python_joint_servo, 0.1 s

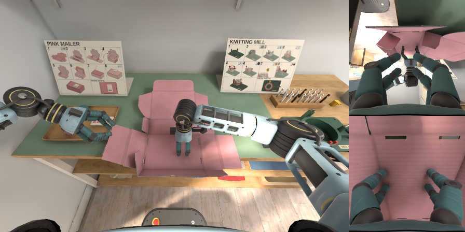R joints 63 24 -83 99 -115 90 74, 414 -35 816, 0 0 -100, -100 -1 0, 79, tips 19 -48 131, 19 47 131, -19 48 131, -19 -48 131. L joints 51 90 -61 115 -46 64 10, 386 239 970, 2 -76 -65, 100 0 3, 24, tips 19 20 131, 19 -20 131, -19 -20 131, -19 20 131. Torso joints 677. Base. Head 0 51. Camera 126 2 1372, 63 0 -78, 0 -100 0
right.servo_j([1.105, 0.413, -1.453, 1.729, -2.000, 1.566, 1.286])
right.gripper.move(0.079)
right.move_thumb(0.019, -0.048, 0.131)
right.move_index(0.019, 0.047, 0.131)
right.move_middle(-0.019, 0.048, 0.131)
right.move_ring(-0.019, -0.048, 0.131)
left.servo_j([0.893, 1.566, -1.056, 2.013, -0.798, 1.115, 0.169])
left.gripper.move(0.024)
left.move_thumb(0.019, 0.020, 0.131)
left.move_index(0.019, -0.020, 0.131)
left.move_middle(-0.019, -0.020, 0.131)
left.move_ring(-0.019, 0.020, 0.131)
torso.move(0.677)
base.move(0.000, 0.000, 0.000)
head.move(0.001, 0.889)

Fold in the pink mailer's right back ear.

right.servo_j([1.093, 0.416, -1.464, 1.725, -2.017, 1.546, 1.286])
right.gripper.move(0.083)
right.move_index(0.019, 0.051, 0.131)
right.move_middle(-0.019, 0.048, 0.132)
left.servo_j([0.950, 1.385, -1.039, 2.138, -1.134, 1.108, 0.576])
left.gripper.move(0.039)
left.move_thumb(0.019, 0.028, 0.131)
left.move_index(0.019, -0.028, 0.131)
left.move_middle(-0.019, -0.028, 0.131)
left.move_ring(-0.019, 0.028, 0.131)
